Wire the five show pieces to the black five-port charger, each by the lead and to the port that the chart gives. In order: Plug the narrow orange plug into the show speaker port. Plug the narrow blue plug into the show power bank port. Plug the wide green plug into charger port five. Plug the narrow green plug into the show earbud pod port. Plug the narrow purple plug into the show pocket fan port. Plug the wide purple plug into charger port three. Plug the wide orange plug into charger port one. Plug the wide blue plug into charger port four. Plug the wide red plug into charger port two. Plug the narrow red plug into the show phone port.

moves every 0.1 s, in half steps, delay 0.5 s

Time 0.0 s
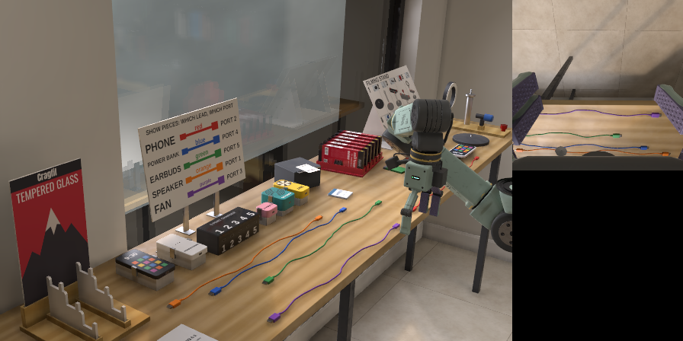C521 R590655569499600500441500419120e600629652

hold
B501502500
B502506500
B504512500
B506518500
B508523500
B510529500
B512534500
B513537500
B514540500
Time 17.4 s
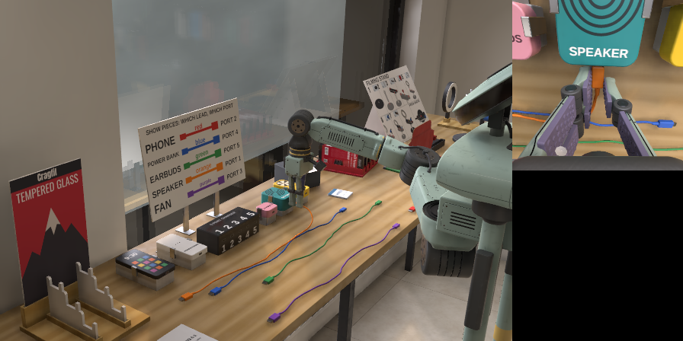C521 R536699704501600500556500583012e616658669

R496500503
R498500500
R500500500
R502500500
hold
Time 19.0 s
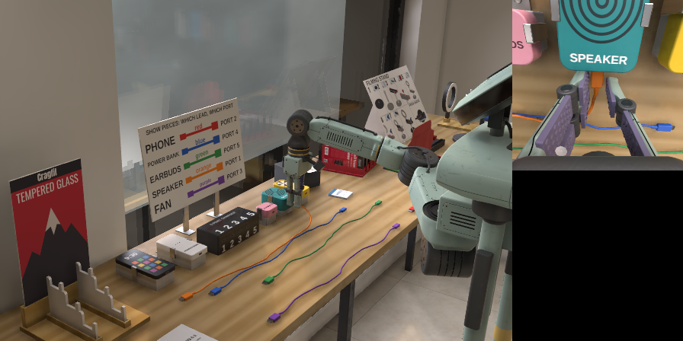C521 R535699705500600501555500583025e616659669

R504464497500502500500
R508446499502508502500e505468491
R514442500507514503500
R521454503511522506500
R523472507516528510500
R526482508516534512500
R526484508514534514500
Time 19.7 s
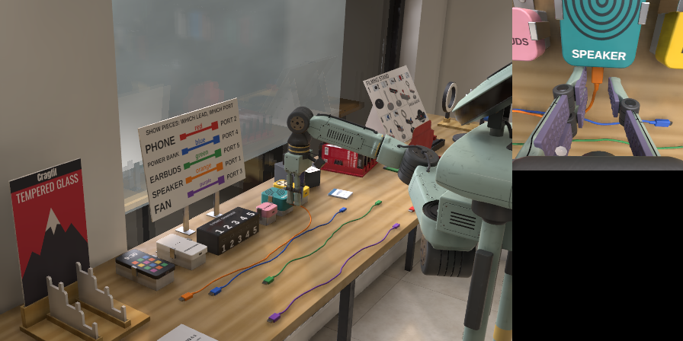C521 R535694704499600501556500583024e616655668

R526484508512534514500e549490489
R526486508510534515500e547488487
R527490508508536513500
R527492508506536511500
R529492508502536512500
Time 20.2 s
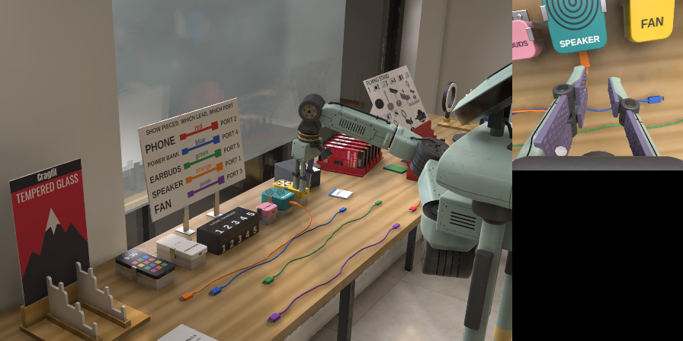C521 R540685705494599512572496569024e624651667

R529494508499538510500
R531498507497538509500
R529500508497536509500e523494491
R529502508495538509500
R529502506493538507500
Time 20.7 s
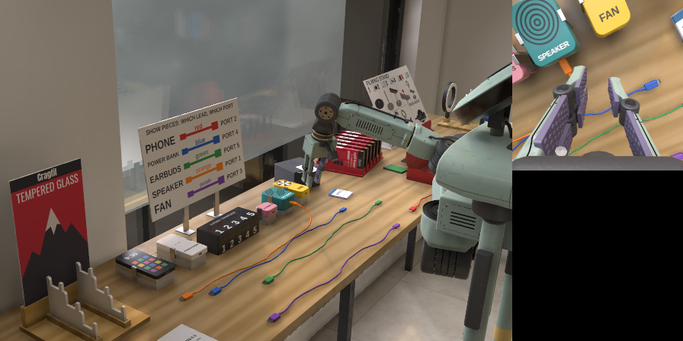C521 R548681708488596524592502539024e638649663

R529506506491536505500
R529510508491538505500
R529514506488536504500e508500497
R527516506484536502500e504498497
R527518506482534501500
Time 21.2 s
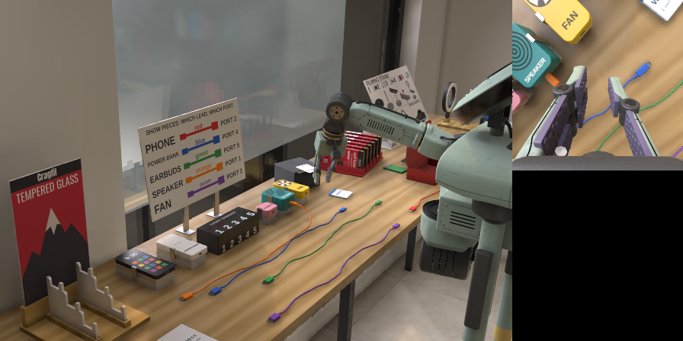C521 R555681710488596526599510509024e643649661

R527522506482534499500
R527524506481534497500
R525524504481532495500
R523528505483530494500
R519534503485524496500
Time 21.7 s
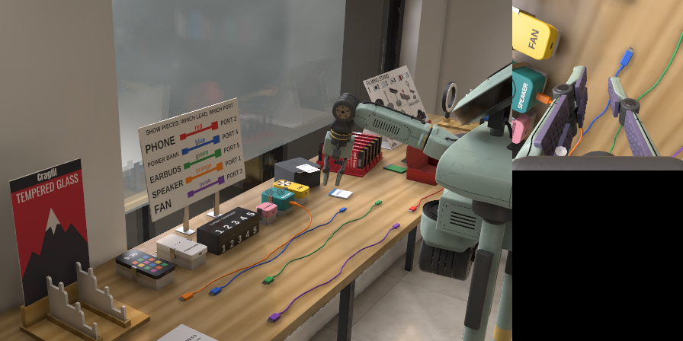C521 R563684711492598518595513471024e645650661

R510536502491514497500e499510504
R504532499496506499500
R502518500
hold
hold
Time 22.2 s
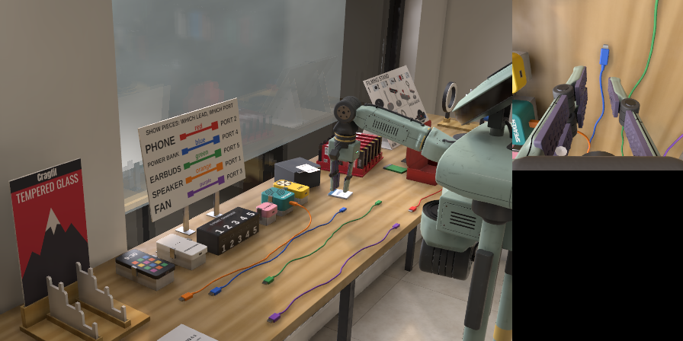C521 R570691713499600503582503443024e644653662

hold
R500514500
R500528500
R500540500
R500544500
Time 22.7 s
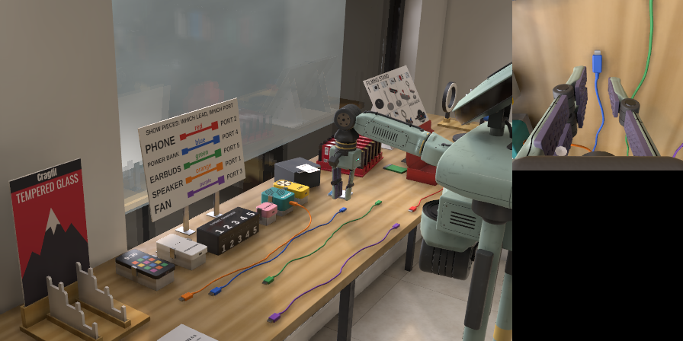C521 R571696713500600500580500440024e644654663

R500540500
R500530500
R500516500
Re502494498
hold
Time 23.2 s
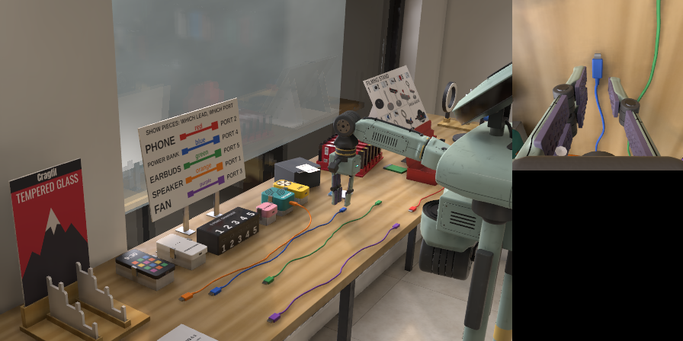C521 R571704713500600500580500440024e645658663

R500500500500500500475
hold
hold
hold
hold
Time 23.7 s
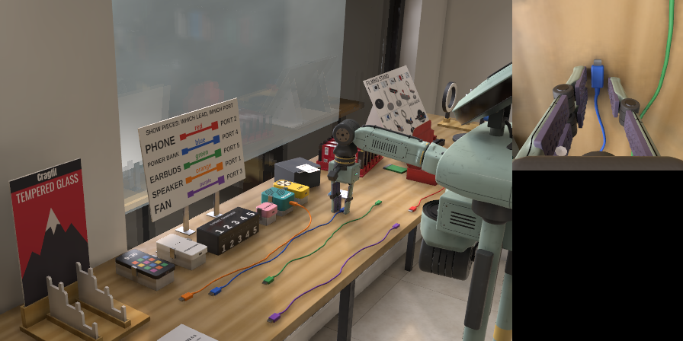C521 R571708713500600500580500440024e646660663

hold
hold
hold
hold
hold
